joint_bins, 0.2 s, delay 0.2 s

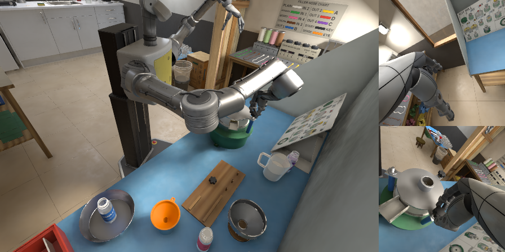R joints 86 52 -63 92 126 -77 -53, 622 -90 994, 0 1 -100, -34 94 1, 23, tips 15 30 134, 27 69 136, 8 69 135, -11 47 60. L joints -28 93 76 115 102 -98 25, 386 555 1196, 0 0 -100, -100 0 0, 104, tips 9 10 133, 25 -112 135, 7 -113 135, -11 -113 131. Torso joints 612. Base. Camera 501 -834 1464, -19 74 -65, 95 30 7

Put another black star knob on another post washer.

127 128 129 128 127 128 128 19 128 128 128 128 128 128 128 128 128 128 128 128 128 128 128 128 128 128 128 255 128 128 128 128 128 128 128 128 128 128 128 128 127 128 128 128
